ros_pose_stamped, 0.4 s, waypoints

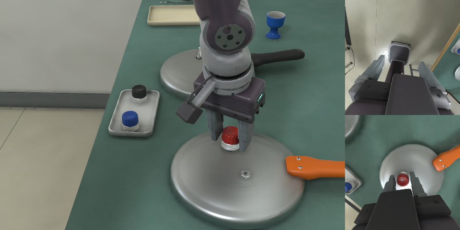R 331 -539 64, 17 -12 -98, -54 -84 0, 41. L 414 -1 240, 0 0 -100, 0 -100 0, 94. Camera -185 -445 488, 81 0 -59, -1 -100 -2
right_pose: {position: {x: 0.3314, y: -0.5392, z: 0.0645}, orientation: {x: 0.954, y: -0.281, z: 0.101, w: 0.032}}
right_gripper: {position: 0.0412}
left_pose: {position: {x: 0.4143, y: -0.0013, z: 0.2402}, orientation: {x: -1.000, y: 0.000, z: 0.001, w: 0.001}}
left_gripper: {position: 0.0940}

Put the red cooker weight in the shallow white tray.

right_pose: {position: {x: 0.3315, y: -0.5394, z: 0.0679}, orientation: {x: 0.954, y: -0.281, z: 0.100, w: 0.032}}
right_gripper: {position: 0.0002}
left_pose: {position: {x: 0.4141, y: -0.0012, z: 0.2402}, orientation: {x: -1.000, y: 0.000, z: 0.000, w: 0.001}}
